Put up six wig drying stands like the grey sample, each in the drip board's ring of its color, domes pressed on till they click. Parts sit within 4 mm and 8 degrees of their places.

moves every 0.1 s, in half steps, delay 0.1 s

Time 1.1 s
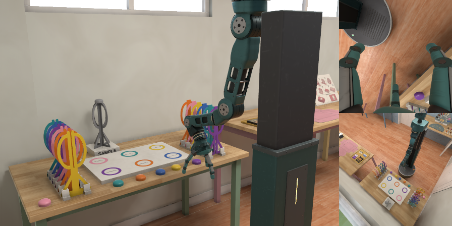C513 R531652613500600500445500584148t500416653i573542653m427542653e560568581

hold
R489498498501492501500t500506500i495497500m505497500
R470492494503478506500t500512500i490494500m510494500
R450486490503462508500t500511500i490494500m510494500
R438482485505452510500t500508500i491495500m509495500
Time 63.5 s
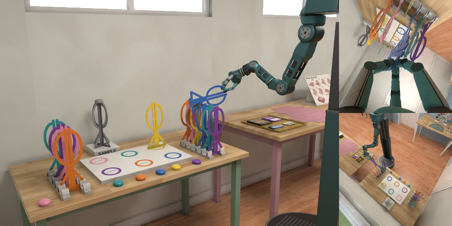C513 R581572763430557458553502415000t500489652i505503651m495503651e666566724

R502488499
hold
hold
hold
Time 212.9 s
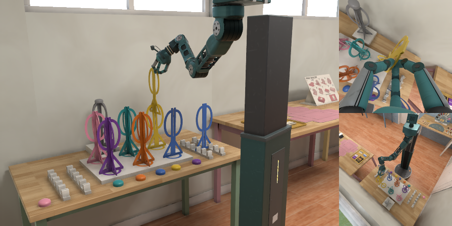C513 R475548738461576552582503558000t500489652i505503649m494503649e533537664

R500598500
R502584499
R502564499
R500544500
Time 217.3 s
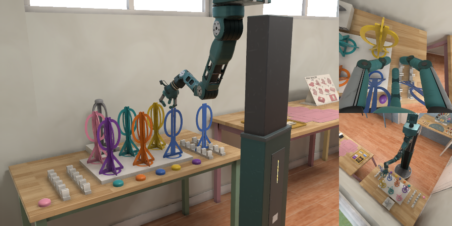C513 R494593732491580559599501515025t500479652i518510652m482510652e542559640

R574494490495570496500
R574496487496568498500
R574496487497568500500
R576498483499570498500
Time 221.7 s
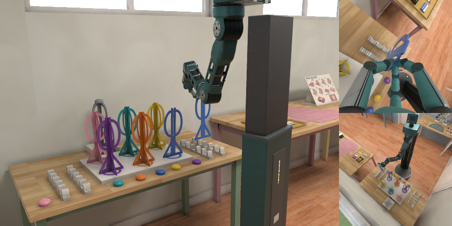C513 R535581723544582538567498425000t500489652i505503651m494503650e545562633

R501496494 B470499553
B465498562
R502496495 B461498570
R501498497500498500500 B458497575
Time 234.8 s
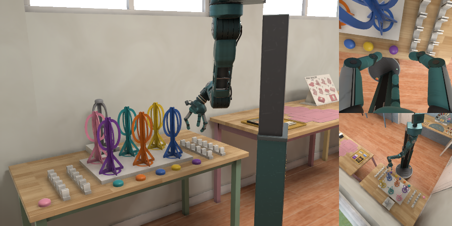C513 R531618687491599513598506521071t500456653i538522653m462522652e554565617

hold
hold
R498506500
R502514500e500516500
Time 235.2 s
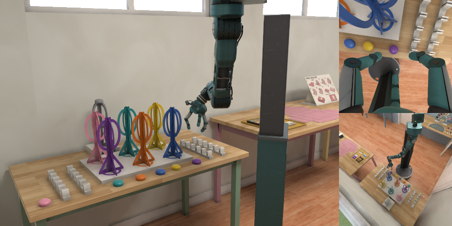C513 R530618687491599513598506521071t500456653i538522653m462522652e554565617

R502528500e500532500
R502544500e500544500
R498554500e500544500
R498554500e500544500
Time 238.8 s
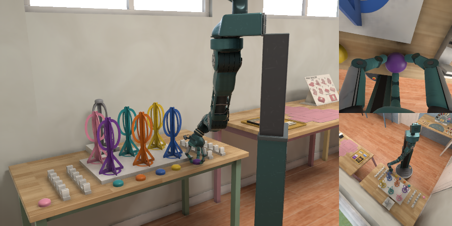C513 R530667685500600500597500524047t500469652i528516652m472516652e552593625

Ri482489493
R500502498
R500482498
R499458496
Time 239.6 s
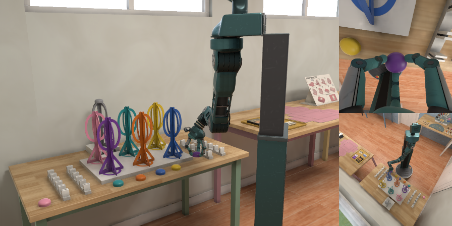C513 R530650681498600501598502518047t500470652i528516652m472516652e552597617

R477398447502514508500
R461396447504514507500
R438400457503512505500
R418406469501508504500
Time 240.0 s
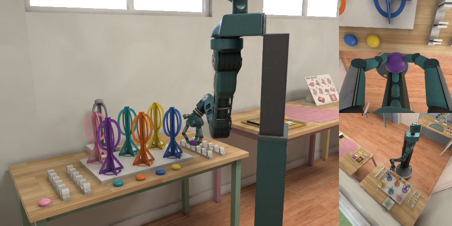C513 R522629671493600505599506509047t500470652i528516652m472516652e551600609

R403412483
R396418490496502503500
R395422496495500503500
R396422500495500505500
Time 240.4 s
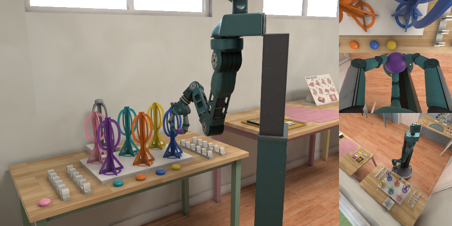C513 R502612668492600504599508507047t500470652i528516652m472516652e542596618

R398420500497500507500
R398416500497498507500
R400416498497494507500
R398418492497492507500
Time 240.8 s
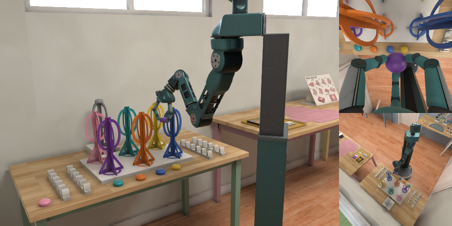C513 R480595668488599501599511508047t500470652i528516652m472516652e528586628

R395426484499488504500
R390436479500482500500
R383454474501478496500
R376470474502478491500
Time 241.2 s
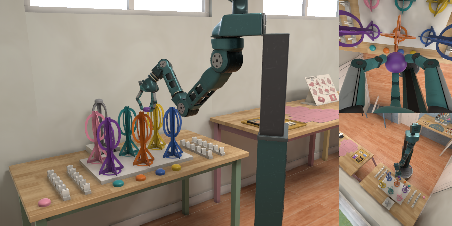C513 R458582664489599499597511519047t500470652i528516652m472516652e512573633

R374486472502478489500
R372494470502478489500
R378500469502482491500
R387502467501486494500
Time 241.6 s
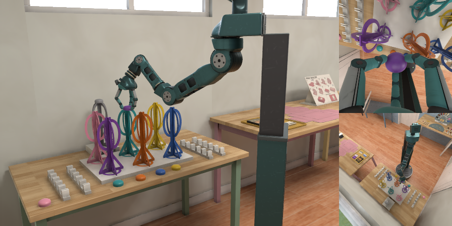C513 R432580658498600498594503534047t500470652i528516652m472516652e494557630

R403506464502490498500
R417508461504492499500
R441512469
R463514477502496502500
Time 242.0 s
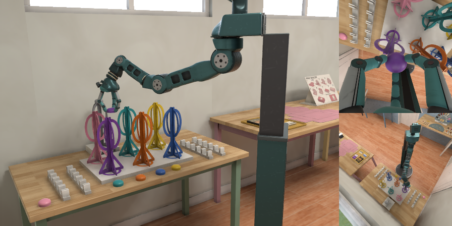C513 R415581650501600499592500539047t500470652i528516652m472516652e485545625

R484512491t500515495i482488492
hold
hold
hold
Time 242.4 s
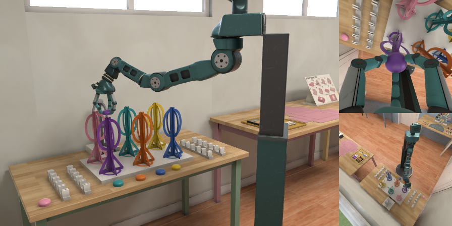C513 R413583649500600500592500540047t500470652i528516652m472516652e484544624

hold
hold
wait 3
R500512500
R498524498
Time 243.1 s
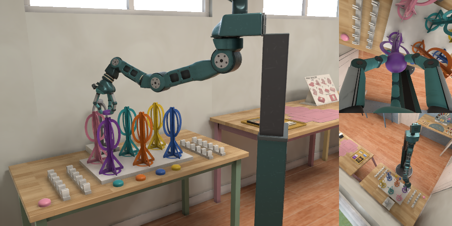C513 R413583649500600500592500540047t500470652i528516652m472516652e484544624

R498528498i482488492
R498522498i482488492
R500516500i482488492
R502512500i482488492
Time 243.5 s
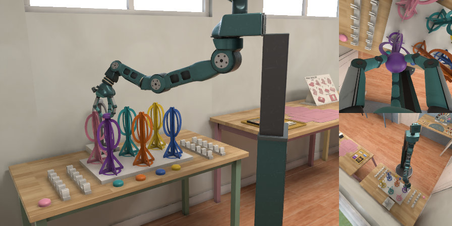C513 R412588649500600500592500540047t500470652i528516652m472516652e484546624

Ri482488492
R500502500i482488492
Ri482488492
Ri482488492
R500502500t500518494i478486490m522487490
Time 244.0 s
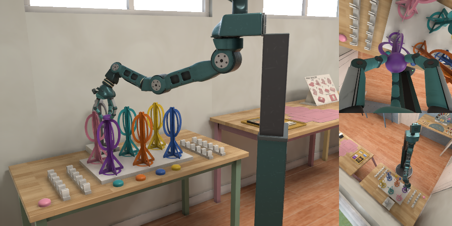C513 R412589649500600500592500540047t500470652i528516652m472516652e485547624

R500506500t500526489i469480482m531482483
R500512500t500527488i468480481m532481481
R500518500i468480481m532481481
R500524500i468480481m533481481
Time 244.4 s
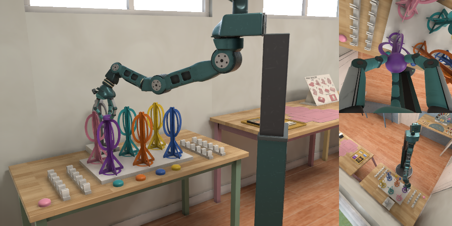C513 R412590649499600500592501540046t500470652i527516651m472516652e485547624

R500528500i468480481m532481481
R500532502i468480482
R500532502
hold
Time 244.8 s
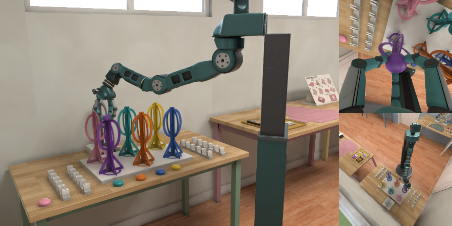C513 R412590649498600501592501540046t500470652i528516651m473516651e485547624

hold
R500516502t500521491i475485488m525485488
R500504502t500507497i491495497m509495497
R498502500t500499500i500500501m499500500
Rt500499500i501500500
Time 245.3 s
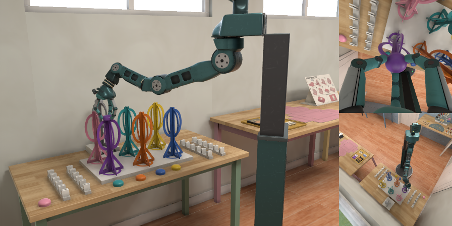C513 R412590649499600500592500540048t500469652i528516652m471517652e485547624

Rt500499500i501501500m499500500
Rt500498500i502501500m499501500
Rt500493500i505503500m496502500
Rt500488500i510506500m491505500
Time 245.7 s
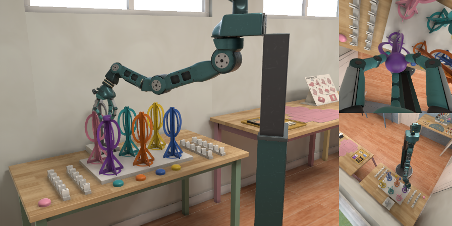C513 R413590649500600500592500540055t500465652i531518652m469518652e485547624

Rt500491500m493504500
Ri504502500
R502496500i501500501m498501501
R502478500
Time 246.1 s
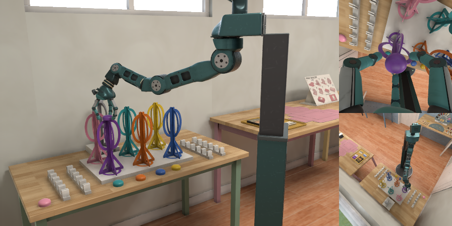C513 R412590649500600500592500540072t500456652i539522652m462522652e485547624

R502458500
R516450489498500500500
R538458474494500501500
R558480464492500502500
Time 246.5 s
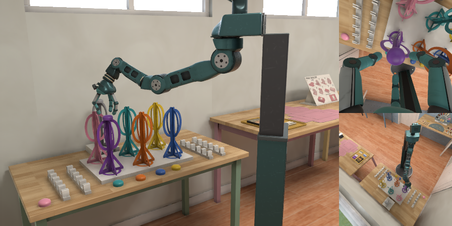C513 R416582646499600498592502540072t500456652i539522653m462522653e486549624

R569500460494500501500
R576538462494502499500
R579574466494504499500
R577604475494508499500
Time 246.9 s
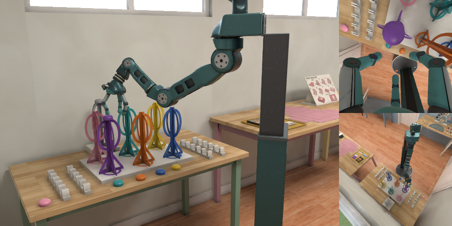C513 R431588639497600495592505539072t500456652i539522653m462522653e495568620

R572614484496510501500
R563620489500510502500
R555624491502510502500
R545628491504508499500
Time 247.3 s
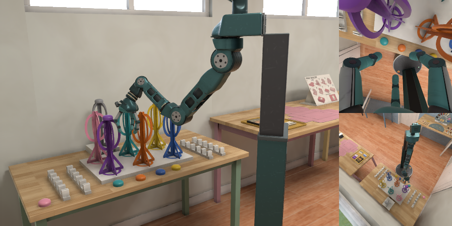C513 R444612636495600494595506532072t500456652i539522653m462522653e512586612

R535628491504508497500
R527632491503506495500
R523632491505506495500
R519620492505506497500
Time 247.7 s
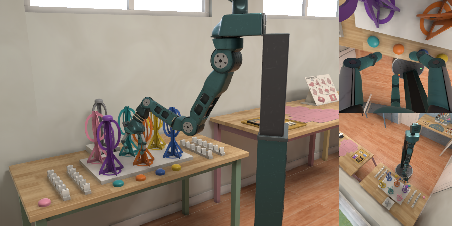C513 R450639634498600497596502528072t500456652i539522653m462522653e522594605

R517604495505506497500
R513580495504506497500
R509556496
R504530499
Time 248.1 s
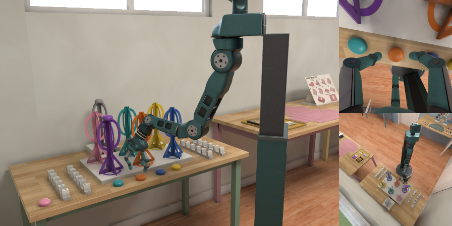C513 R453656633500600499597500524072t500456652i539522653m462522653e526596602

R502512500
hold
hold
hold
R500528500t500501500i498499500m502499500
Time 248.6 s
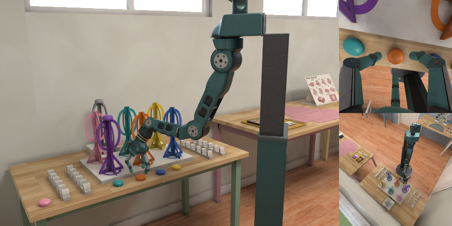C513 R453658633500600499597500524072t500456652i539522653m462522653e526596602

R502554500t500507500i494496500m507496500
R502556500t500512500i489494500m511494500
R500536500t500511500i489494500m511494500
R500518500502500502500t500511501i489494500m511494500
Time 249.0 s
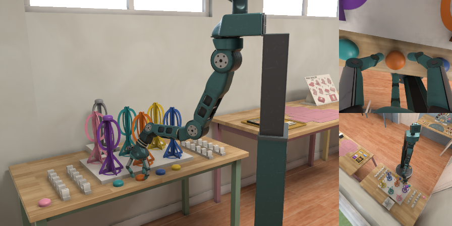C513 R454667633501600499597500524054t500465652i531518653m469518653e525596603

Rt500501500i497498499m503498499
Rt500506497i490494496m511493495
Rt500513494i483490492m518489491
Rt500515494i481489491m520488491
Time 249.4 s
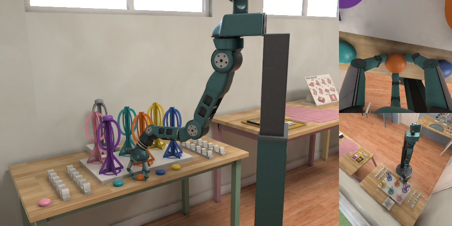C513 R454668633500600500597500524049t500467652i528516653m472516652e525596603

hold
hold
R500480500
R498452500
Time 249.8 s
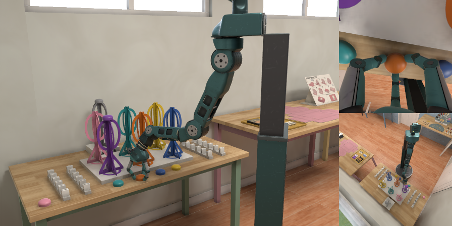C513 R454668633500600500597500524048t500468652i528516652m472516652e525596602

R494418509500504500500
R491398516500510498500
R487384525500514498500
R485380527500516498500
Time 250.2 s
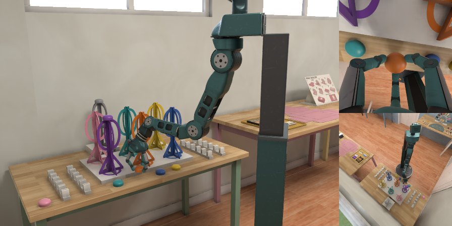C513 R452650636500600500598500520048t500468652i528516652m472516652e524596603

R485376527500516498500
R487376525500516498500
R487376525500518498500
R489378527500520498500
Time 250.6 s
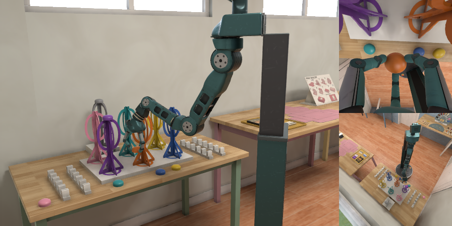C513 R449625641500600500600500508048t500468652i528516652m472516652e517591609

R495380536500522498500
R503382544500522500500
R509388555500522500500
R514394562500522500500
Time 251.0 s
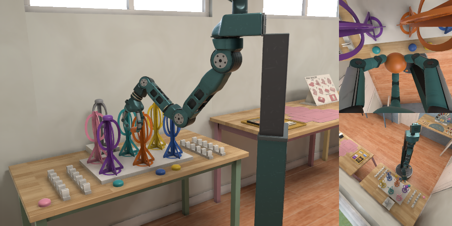C513 R449600649500600500600500493048t500468652i528516652m472516652e508581618

R519406574500520500500
R521424584502520500500
R519454588502518500500
R514480583500514500500
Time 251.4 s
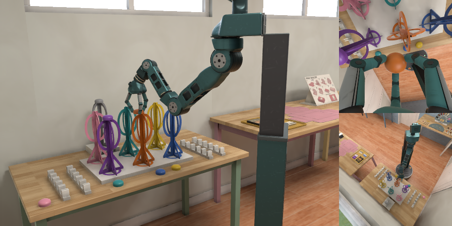C513 R453583665500600501598500478048t500468652i528516652m472516652e505570630

R509502564500510500500
R504512540500506500500
R501512516
hold
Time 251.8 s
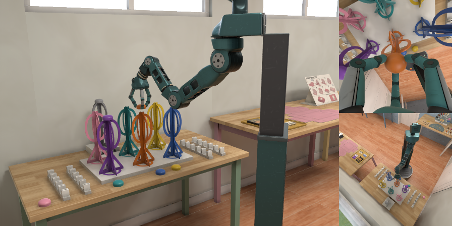C513 R454583676501600500596499472048t500468652i528516652m472516652e506567634

R500500500
hold
R500502500
R498512500
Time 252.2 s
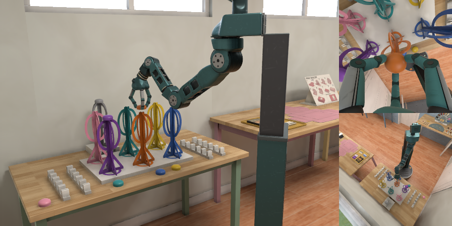C513 R454583676500600500596500472048t500468652i528516652m472516652e506567634

R498524500
R498528500
R500524500
R500518500m519488492
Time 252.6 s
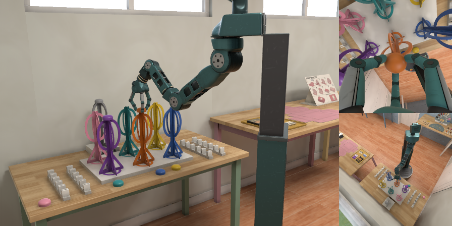C513 R454588677500600500596500472048t500468652i528516652m472516652e507570633

R500512500
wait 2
Ri482490493m519488492
Rm519488492
R500502500t500517493i478488490m522486489
R500506500t500525489i469482483m532480482
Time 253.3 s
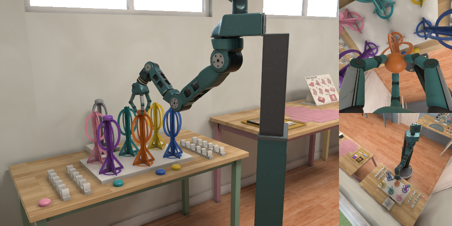C513 R454590677500600500596500472048t500468652i528516652m472516652e508570633

R500512500t500526488i468482481m533480480
R502516500i467481481m533480480
R502522500m533480481
R500526500
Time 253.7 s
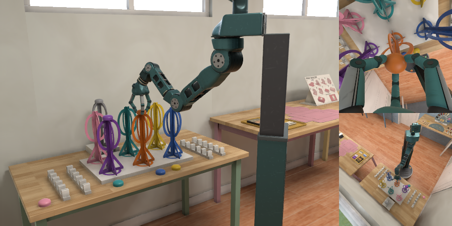C513 R454590677499600501596501472047t500469651i527516652m472516651e508571632

R500528498
R500528498i468482482m532480482
hold
hold
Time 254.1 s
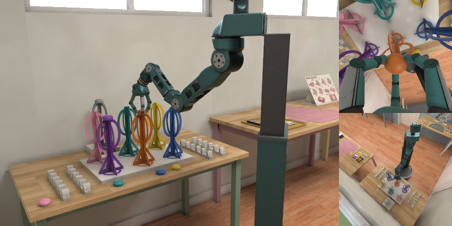C513 R454591677499600501596502472046t500469651i527516651m473516651e508572632

R500510500t500513496i483490493m518490493
R500498500t500500501i500500501m501500500
R500498500t500499500m499500500
R500500500t500499500i501500500
Rt500499499i501500499m500500499
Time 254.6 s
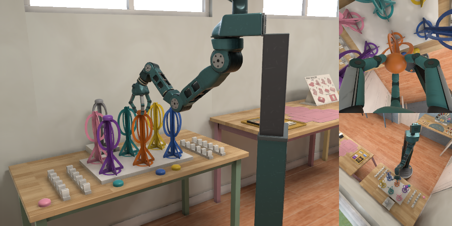C513 R454591677500600500596500472051t500467652i529517652m470517652e508571632

Rt500498500i501501500m499501500
Rt500490500i508505500m492505500
Rt500489501i509505501m491505501
Rt500493501m494504501
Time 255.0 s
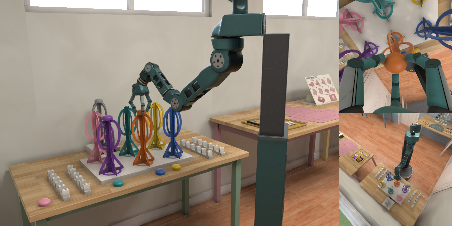C513 R454591677500600500596500472062t500460651i534519652m466520652e508571632

Ri503502500
R500488498
R500466498
R505452485500498502500
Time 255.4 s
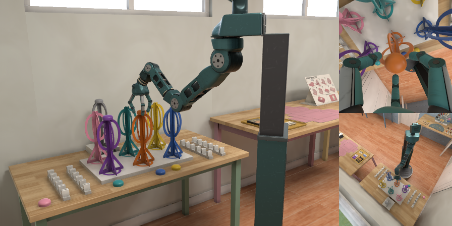C513 R454589676500600500596500472072t500456652i538522652m462522653e507570633

R513452461501494506500
R522468436500492508500
R532494424500490508500
R542530426500490508500
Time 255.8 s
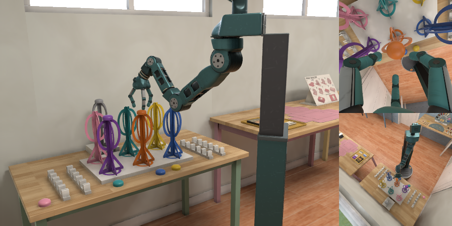C513 R457581668496600501597504476072t500456652i538522652m462522653e509574630

R549566439499492506500
R554594453496494503500
R555608460496496503500
R555614467496496503500
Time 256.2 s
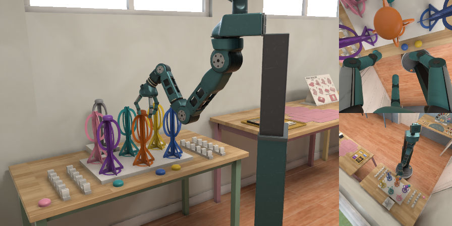C513 R467595656491600500598508481072t500456652i538522652m462522653e522589618

R551618471498496500500
R542622477500496498500
R530628486499494496500
R518630496499494494500
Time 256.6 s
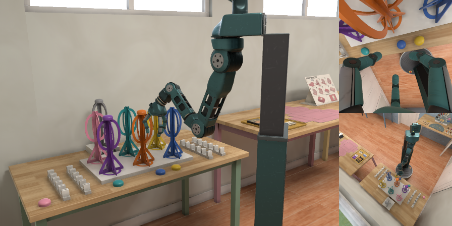C513 R477620650491600499598508484072t500456652i538522652m462522653e537599604

R511630506498496492500
R508624509500498492500
R503610504505496493500
R498588500505496495500
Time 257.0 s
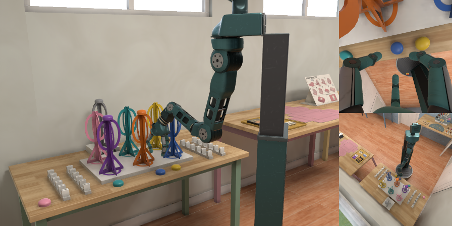C513 R479646651497600498599503487072t500456652i538522652m462522653e540601600

R495562497505496495500
R496538499
hold
hold
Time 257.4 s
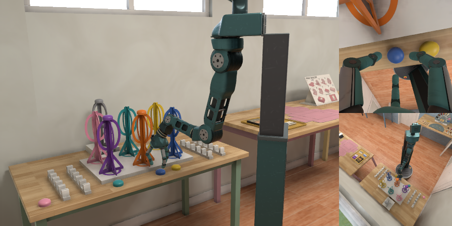C513 R479658651500600500599500489072t500456652i538522652m462522653e540601600

hold
hold
R502530498t500505500i496498500m505497500
R504556497t500511500i491495500m509495500
